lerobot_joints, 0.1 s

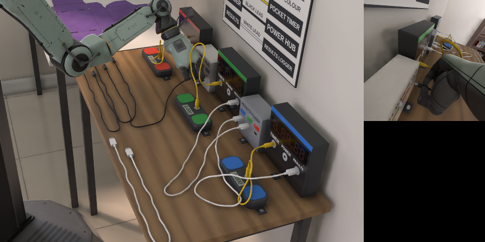R joints -69 24 83 -43 -100 108, 434 486 829, 24 25 -94, 73 -68 1, 0, tips 23 44 129, 24 67 131, 8 54 75, -14 52 67. Torso joints 620. Base. Camera 1005 -902 1702, -34 75 -57, 90 43 4
{"j1.pos": -68.6, "j2.pos": 23.5, "j3.pos": 82.8, "j4.pos": -42.6, "j5.pos": -99.9, "j6.pos": 108.3, "grip.pos": 0, "thumb_x.pos": 22.7, "thumb_y.pos": 44.1, "thumb_z.pos": 128.9, "index_x.pos": 24.4, "index_y.pos": 67.1, "index_z.pos": 131.3, "middle_x.pos": 8.2, "middle_y.pos": 53.9, "middle_z.pos": 74.9, "ring_x.pos": -14.3, "ring_y.pos": 52.5, "ring_z.pos": 66.7, "t1.pos": 619.9, "forward.pos": 0.0, "left.pos": 0.0, "turn_left.pos": 0.0}

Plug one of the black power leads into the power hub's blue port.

{"j1.pos": -68.2, "j2.pos": 24.5, "j3.pos": 81.4, "j4.pos": -42.1, "j5.pos": -99.2, "j6.pos": 108.5, "grip.pos": 1, "thumb_x.pos": 24.4, "thumb_y.pos": 58.8, "thumb_z.pos": 120.9, "index_x.pos": 27.4, "index_y.pos": 52.7, "index_z.pos": 122.5, "middle_x.pos": 8.3, "middle_y.pos": 53.9, "middle_z.pos": 75.1, "ring_x.pos": -14.2, "ring_y.pos": 52.5, "ring_z.pos": 65.9, "t1.pos": 619.9, "forward.pos": -0.1, "left.pos": 0.0, "turn_left.pos": 0.0}
